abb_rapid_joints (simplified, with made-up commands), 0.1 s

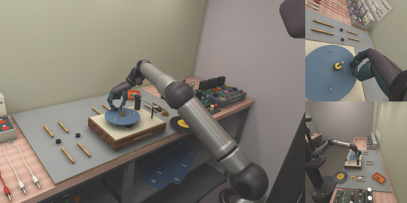R joints -11 57 -46 45 74 80 -78, 731 43 128, 0 0 -100, 58 82 1, 21, tips 15 34 123, 25 72 126, 7 68 126, -10 40 65, -21 39 58. Torso joints 592. Base. Camera -113 644 637, 65 -64 -41, -66 -74 11
MoveAbsJ [-11.0,56.6,-46.5,44.8,73.8,80.0,-77.9], v10, fine, tool0;
g_MoveTo 21.3;
Set_thumb [15.4,33.5,122.9];
Set_index [25.1,71.5,126.2];
Set_middle [6.9,68.1,125.8];
Set_ring [-9.6,39.6,64.7];
Set_little [-21.0,38.7,58.3];
Set_torso [592.0];
Set_base [0.0,0.0,0.0];

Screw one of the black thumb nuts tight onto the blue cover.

MoveAbsJ [-10.1,59.9,-46.3,37.6,74.0,79.7,-72.9], v300, fine, tool0;
g_MoveTo 6.7;
Set_thumb [16.0,40.2,121.2];
Set_index [22.9,60.4,123.6];
Set_middle [5.6,59.7,122.9];
Set_ring [-9.6,40.2,62.5];
Set_little [-20.4,39.2,56.2];
Set_base [0.3,-0.4,-0.2];
